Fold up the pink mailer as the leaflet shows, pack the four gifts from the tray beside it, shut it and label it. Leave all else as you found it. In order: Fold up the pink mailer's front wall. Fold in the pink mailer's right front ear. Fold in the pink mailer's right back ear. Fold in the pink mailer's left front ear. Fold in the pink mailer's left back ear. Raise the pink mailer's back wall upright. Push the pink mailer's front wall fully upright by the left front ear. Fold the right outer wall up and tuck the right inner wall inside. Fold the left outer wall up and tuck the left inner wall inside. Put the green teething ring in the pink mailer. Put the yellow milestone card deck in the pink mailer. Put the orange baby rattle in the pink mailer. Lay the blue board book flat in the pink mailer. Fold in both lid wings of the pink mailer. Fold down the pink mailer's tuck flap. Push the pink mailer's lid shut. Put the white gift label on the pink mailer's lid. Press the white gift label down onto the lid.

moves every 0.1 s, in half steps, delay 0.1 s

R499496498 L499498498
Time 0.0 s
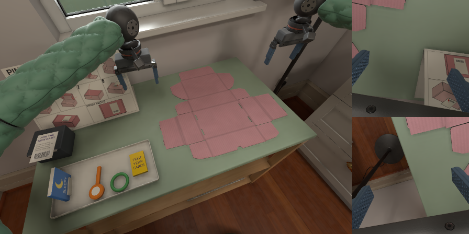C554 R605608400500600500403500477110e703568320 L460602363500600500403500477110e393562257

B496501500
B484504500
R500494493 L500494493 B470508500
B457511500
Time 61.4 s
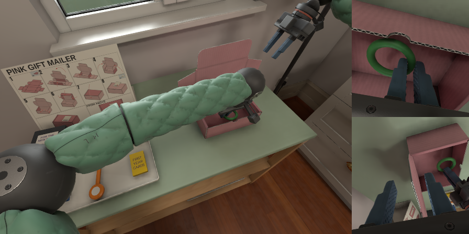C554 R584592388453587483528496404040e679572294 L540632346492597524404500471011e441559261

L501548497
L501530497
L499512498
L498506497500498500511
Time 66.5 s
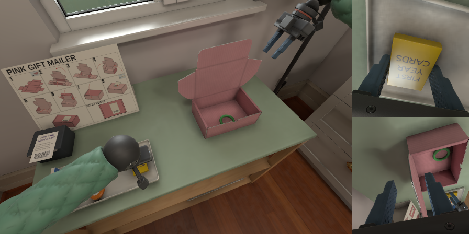C554 R584591388453587483528496404040e679573294 L456641303491597524406500467054e379569195

L543420546e536466565
L562430567e552460588
L572452579500502500500e563470602
L575464584e566484603
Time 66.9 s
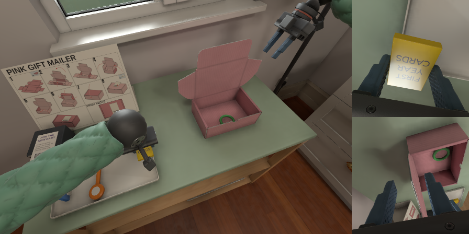C554 R584591387453587483528496404040e679573294 L465626313492597524405500468054e385561206

L580462584503504501500e573484603
L583466577e577486598
L590472570e578492592
L599482559e584494590
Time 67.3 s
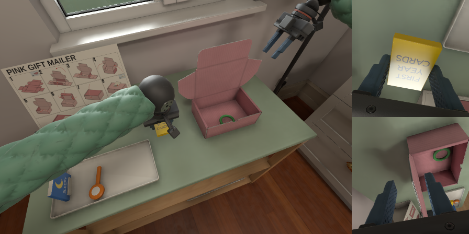C554 R584592388453587483528496404040e679573294 L482619331492597524405500470054e399556226

L605490550500502500500e586498587
L610494542e589502583
L610498535e590506577
L609504533e591510572
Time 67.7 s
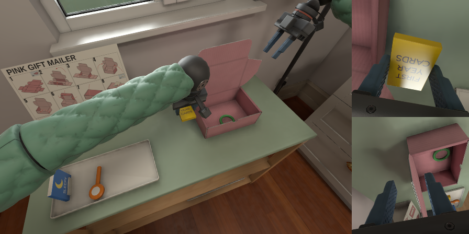C554 R584592388453587483528496404040e679572294 L505617344492597524404499471054e417554243

L603508535e593514568
L583518531502500499500e577520554
L550524524
L522516512
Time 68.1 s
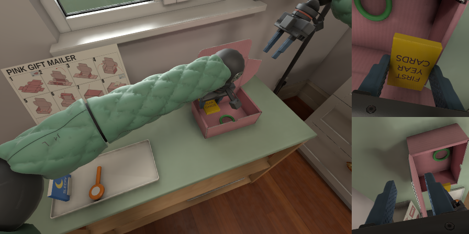C554 R584592388453587483528496404040e679572294 L526620352492597524405499470054e434554256

hold
hold
hold
L498510501
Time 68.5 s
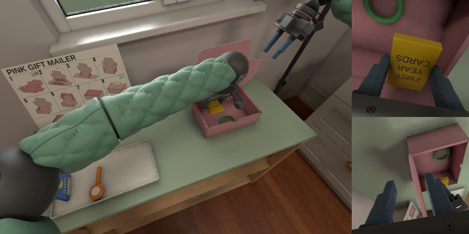C554 R584591387453587483528496404040e679572294 L529622354492597525404500470054e437555258

L498526504
L499544506
L499558506e513542516
L498562504e516538516
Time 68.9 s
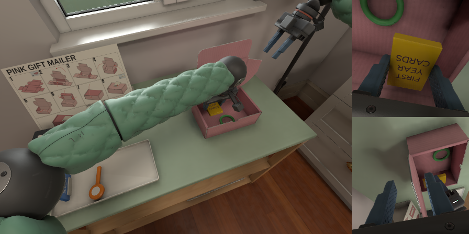C554 R584592388453587483528496404040e679572294 L530628355492597525404500470054e437559259

L499556506
L499546503
L497530499
L496514498
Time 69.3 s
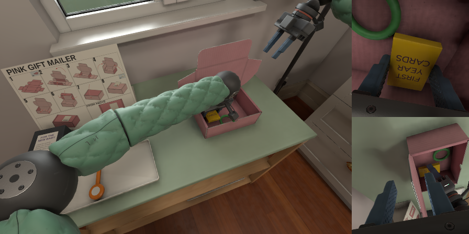C554 R584592388453587483528496404040e679572294 L529641356492597524404500471054e438565261

L498506497500500500512
hold
hold
hold
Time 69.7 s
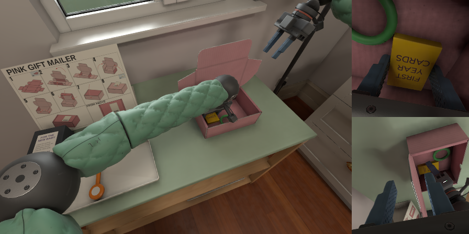C554 R584591388453587483528496404040e679572294 L529644356492597524404500471066e438566261

L499492498
L499470496
L501442490
L497410485e501466494
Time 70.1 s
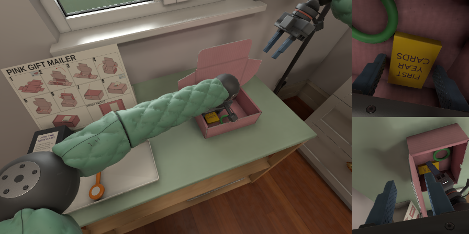C554 R584592388453587483528496404040e679572294 L529641356492597524404500470066e438565261

L487392480e494454487
L454400471e466458470
L417432459500502500500e437480456
L390464458e421500447
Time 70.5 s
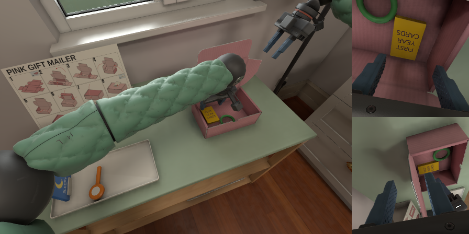C554 R584591387453587483528496404040e679572294 L525621352492597525404500470066e433555256

L383488458499502498500e418512442
L382498456499504498500e416516436
L384498452498504501497e423516436
L385502447e425518430
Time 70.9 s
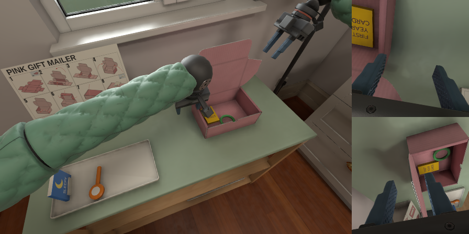C554 R584592388453587483528496404040e679573294 L501617342494597525404501473066e413554240

L385506439500502500500e425522423
L391512433500504500493
L397514429500504500487
L396518423498504501500e433530410
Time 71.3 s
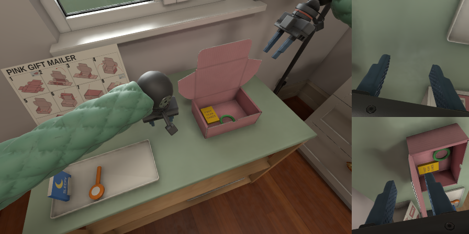C554 R584591387453587483528496404040e680573294 L477619330494597525403500475056e396557221

L399518421498504501494e438528407
L403518423500504500500e447526406
L403520423500504500494
L401518424500504500500
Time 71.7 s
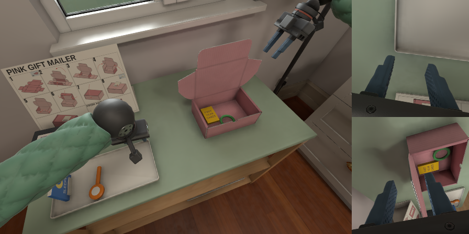C554 R584591387453587483528496404040e679573294 L455623313494597526402500478044e381562198

L401518424498504501496
L404524425498504501500e467528400
L412530429
L427530441
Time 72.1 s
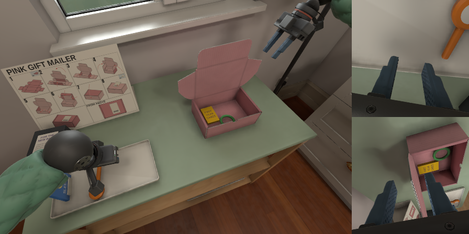C554 R584591387453587483528496404040e679573294 L434628296495597526402500482034e372570173

L449528459
L477514479
L496502493
L502496499500500500500
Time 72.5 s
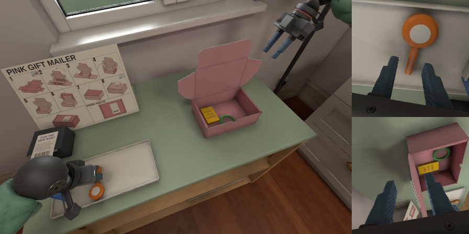C554 R584591387453587483528496404040e679573294 L422635287495597525402500482034e369575159

hold
L502498499
L503508501
L501522502
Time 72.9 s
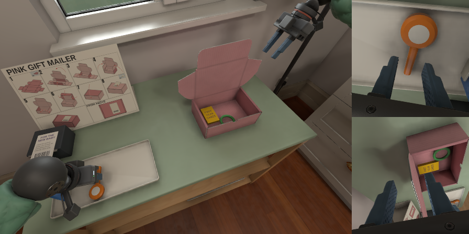C554 R584591387453587483528496404040e679573294 L422635287495597525402500482034e369575158

L501528504
L499528503
L501522502
L501516502500500500466
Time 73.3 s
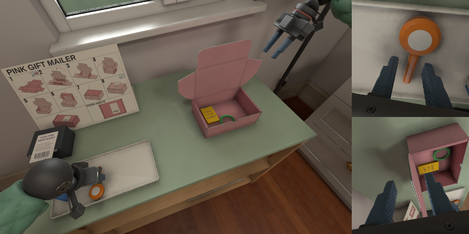C554 R584591388453587483528496404040e679573294 L422641288495597525402500482034e369576160

hold
L502498499
hold
L503492498
